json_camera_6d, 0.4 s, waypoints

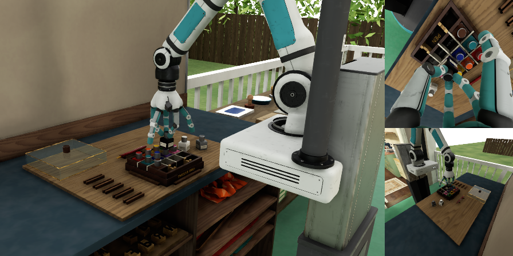R -87 15 1264, -3 95 32, -67 -26 69, 17, tips 0 -17 147, 89 -29 145, 9 12 147, -10 14 147, -89 -29 145. Base. Camera 560, 4 -95 -32
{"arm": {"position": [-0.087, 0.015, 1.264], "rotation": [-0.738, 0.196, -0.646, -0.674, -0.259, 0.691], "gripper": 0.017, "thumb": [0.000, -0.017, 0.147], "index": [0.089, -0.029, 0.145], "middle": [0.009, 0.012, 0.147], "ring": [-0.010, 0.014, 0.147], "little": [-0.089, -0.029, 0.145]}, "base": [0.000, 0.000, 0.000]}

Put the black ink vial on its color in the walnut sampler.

{"arm": {"position": [-0.084, 0.048, 1.221], "rotation": [-0.767, 0.180, -0.616, -0.641, -0.262, 0.721], "gripper": 0.003, "thumb": [0.000, -0.010, 0.143], "index": [0.090, -0.030, 0.144], "middle": [0.006, 0.008, 0.144], "ring": [-0.006, 0.008, 0.144], "little": [-0.090, -0.029, 0.145]}, "base": [0.000, 0.000, 0.000]}
